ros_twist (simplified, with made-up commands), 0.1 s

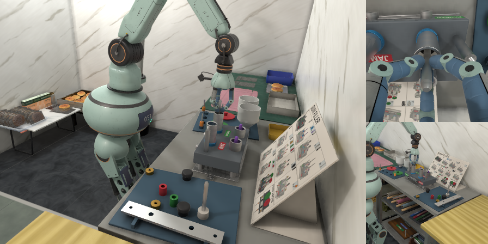R 443 -46 187, 0 0 -100, 53 85 0, 7, tips 0 -12 146, 10 6 146, -9 5 146. Base. Camera 604 -993 543, -29 87 -41, 94 34 5

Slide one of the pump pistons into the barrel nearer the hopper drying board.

twist: {linear: {x: 0.001, y: -0.002, z: 0.027}, angular: {x: 0.00, y: 0.00, z: 0.00}}
gripper: {position: 0.012}
thumb: {thumb_x: 0.000, thumb_y: -0.027, thumb_z: 0.004}
index: {index_x: 0.015, index_y: 0.013, index_z: 0.003}
middle: {middle_x: -0.015, middle_y: 0.014, middle_z: 0.004}
cmd_vel: {linear: {x: 0.000, y: 0.000}, angular: {z: 0.00}}
